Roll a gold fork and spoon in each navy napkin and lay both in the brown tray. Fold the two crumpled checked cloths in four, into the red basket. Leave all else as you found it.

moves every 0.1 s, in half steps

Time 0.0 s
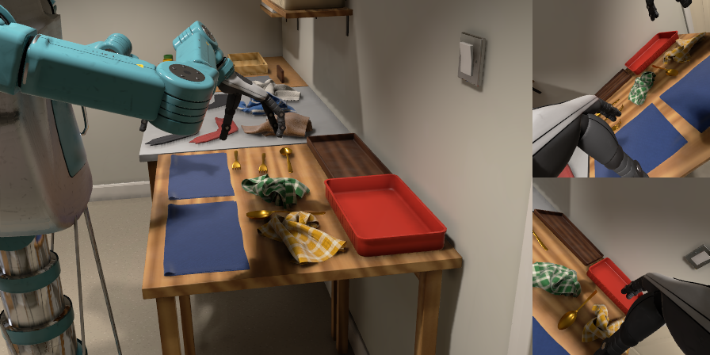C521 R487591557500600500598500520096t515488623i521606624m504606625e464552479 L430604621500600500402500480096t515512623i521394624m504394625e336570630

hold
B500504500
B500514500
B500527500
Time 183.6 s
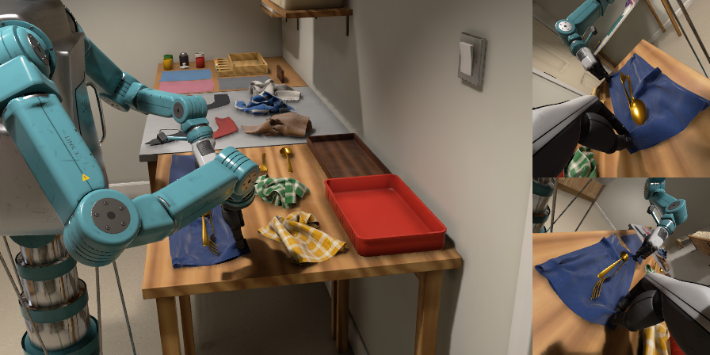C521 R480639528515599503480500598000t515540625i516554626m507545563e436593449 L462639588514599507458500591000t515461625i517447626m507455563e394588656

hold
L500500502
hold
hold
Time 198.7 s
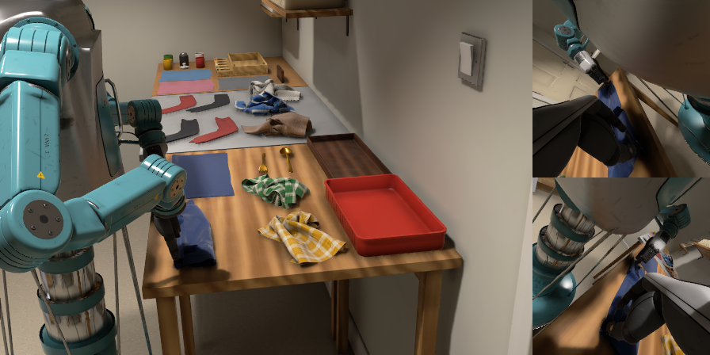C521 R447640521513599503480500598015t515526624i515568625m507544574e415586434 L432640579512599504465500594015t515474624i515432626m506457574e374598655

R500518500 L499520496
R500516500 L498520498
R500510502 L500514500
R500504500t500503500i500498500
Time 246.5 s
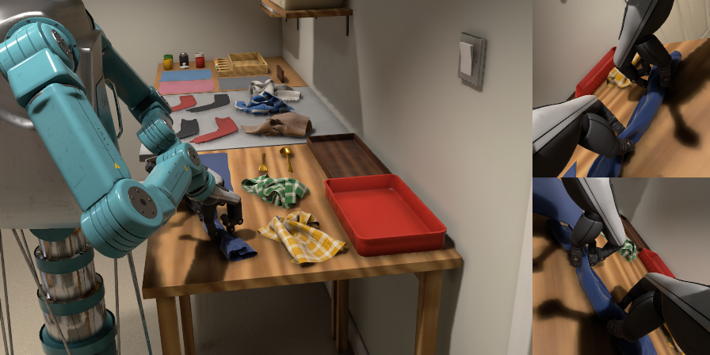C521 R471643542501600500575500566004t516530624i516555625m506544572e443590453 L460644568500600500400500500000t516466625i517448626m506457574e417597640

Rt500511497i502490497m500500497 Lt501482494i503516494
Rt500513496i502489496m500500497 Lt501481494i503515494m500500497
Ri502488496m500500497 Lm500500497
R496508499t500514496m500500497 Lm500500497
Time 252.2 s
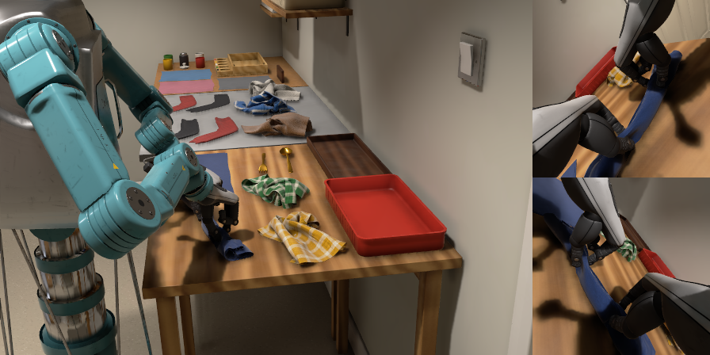C521 R470643541500600500575499566000t516536623i517553625m506545563e443590452 L459644568500600500400500500000t517466626i517451625m507455562e417597641

R499498496i502484493 L500494500t501475491i504519491
R500492498t500514495i502484493 L500490500i504520491
R500488498t501514495 L500486502
R500488498t500508498i501489496 L500486502
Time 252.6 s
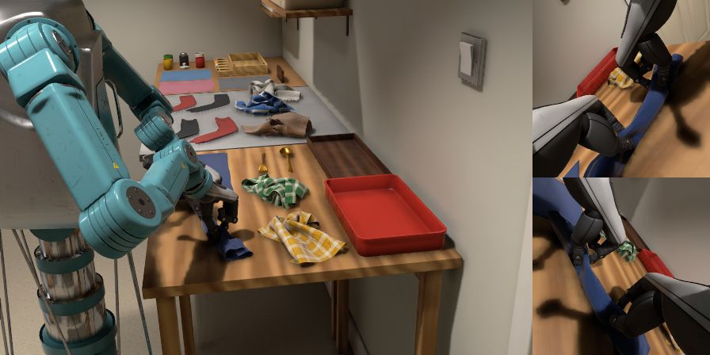C521 R470641541500600500575500566000t517537623i522551625m506545563e443590451 L459641569500600500400500500000t516464625i517449625m507455562e418597641

R500488500t499504499i497494498 L500488500
R500488500 L500488500
R500488500t501505499i501493498 L500488500
R500488500 L500488500
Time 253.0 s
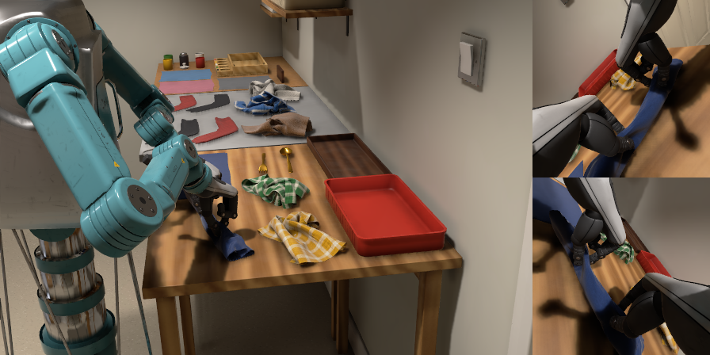C521 R470639541500600500575500566000t515536624i517551625m506545563e444589451 L459639569500600500400500500000t516464625i517449625m507455562e418596641

R500488500t501506498e509490498 L500486500
R502488498t501507498i501492497 L500486500
R502490498 L500488500
R500494500
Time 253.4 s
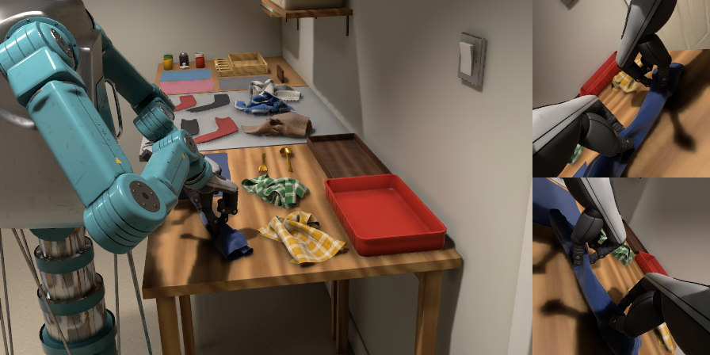C521 R470636541500600500575500566000t515536624i518551625m506545563e445588451 L459636568500600500400500500000t516464625i517449625m507455562e419596640

hold
hold
hold
hold
R500496500 L500496500
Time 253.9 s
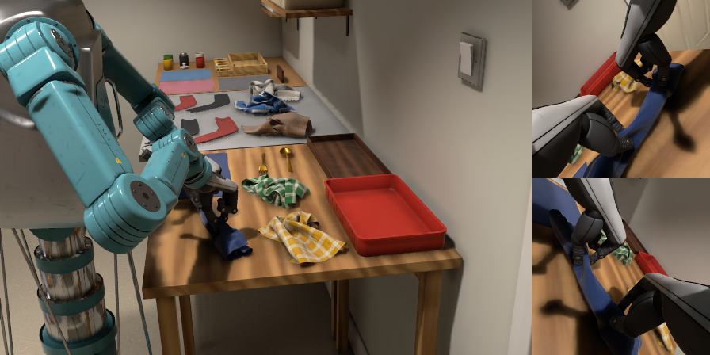C521 R470636541500600500575500566000t515536624i517551625m506545563e445588451 L459636568500600500400500500000t516464625i517449625m507455562e419596640

R500492500 L500492500
R500492500 L500490500
R500492498 L500490500
R500490498 L500490500
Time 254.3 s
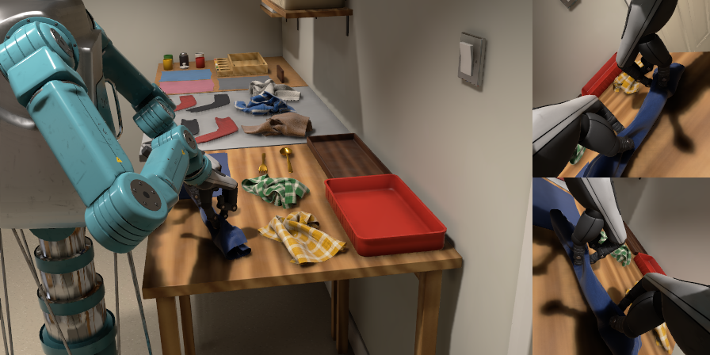C521 R470634541500600500575500566000t515536624i517551625m506545563e445587451 L459634568500600500400500500000t516464625i517449625m507455562e420596640

R500490500 L500492500
R500492500 L500492502
R500492500 L500492502
L500494500
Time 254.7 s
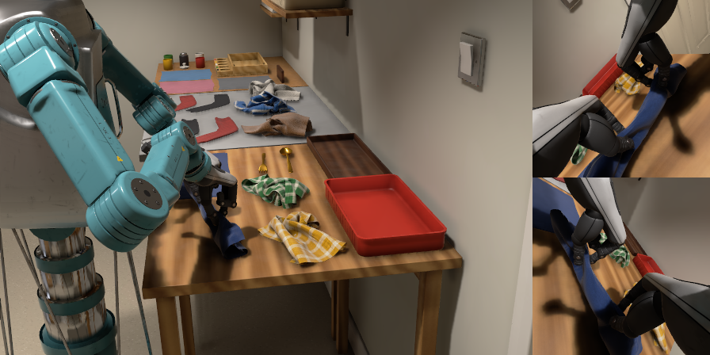C521 R470632541500600500575500566000t515536624i517551625m506545563e446587451 L459632569500600500400500500000t516464625i517449625m507455562e420595640

hold
hold
hold
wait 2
R505492503500502500500 L507492504500504500500
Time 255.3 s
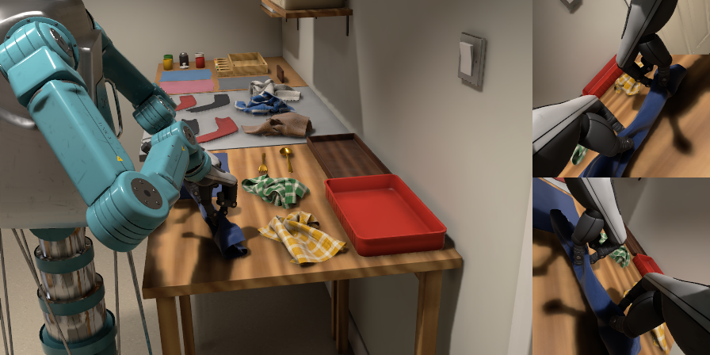C521 R470632541500600500575500566000t515536624i517551625m506545563e446587451 L459632568500600500400500500000t516464625i517449625m507455562e420595640

R511484506500504500500 L515484507500506500500
R513480507500506500500 L520480510500508500500
R511482504500508500500 L520482510500508500500
R513482507500508500500 L519482508500506500500
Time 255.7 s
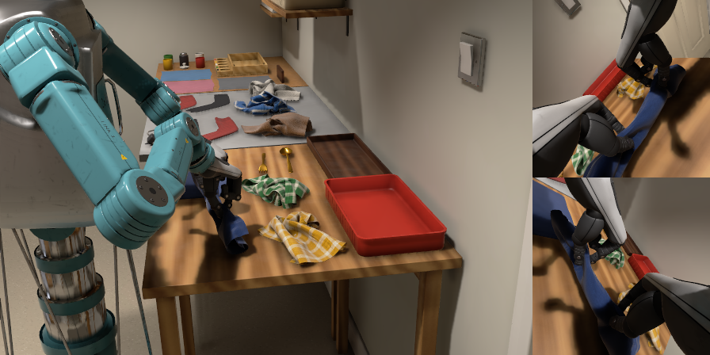C521 R473628542500600500578500562000t515536624i517551625m506545563e448587453 L463628570500600500400500506000t516464625i517449625m507455562e422592643

R513482507500506500500 L519480508500506500500
R513482505500506500500 L518480510500508500500e515480515
R513482507500508500500 L520482510500508500500
R515484507500508500500 L521486508500506500500
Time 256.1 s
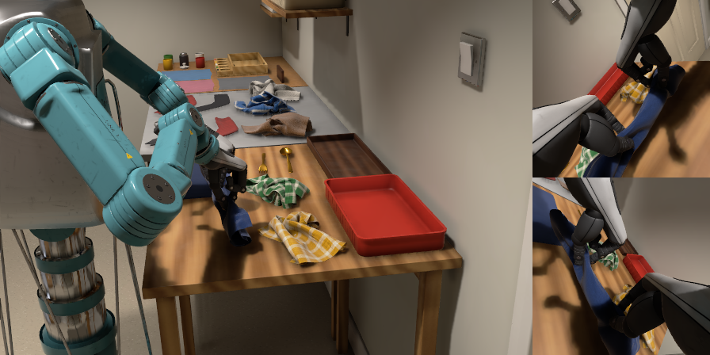C521 R475624544500600500581500558000t515536624i517551625m506545563e450587456 L468624572500600500401500511000t516464625i517449625m507455562e425589645

R517488506500506500500 L523488509500506500500
R517490506500504500500 L523488509500506500500
R519490508500504500500 L525490509500506500500
R521490508500506500500 L525492509500506500500
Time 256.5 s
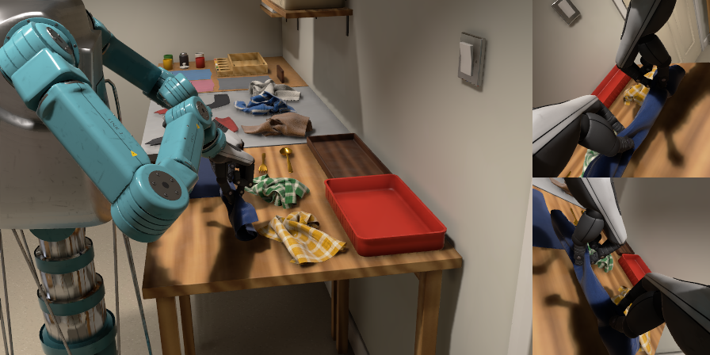C521 R479622545500600500584500555000t515536624i517551625m506545563e453587459 L473622574500600500401500515000t516464625i517449625m507455562e427586647

R521492506500506500500 L525492509500504500500
R519492506500506500500 L525490507500504500500
R519490506500506500500 L525490509500506500500
R521492506 L525490509500506500500
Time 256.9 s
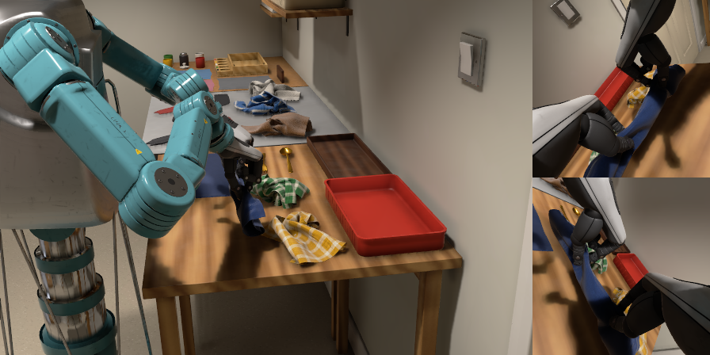C521 R483621546500600500586500551000t515536624i517551625m506545563e455587462 L477620576500600500402500518000t516464625i517449625m507455562e428583649

R519492508500504500500 L525492509500506500500
R519492508500506500500 L527492510500506500500
R519490506500506498500 L523492509
R512494502 L515494505500502500500
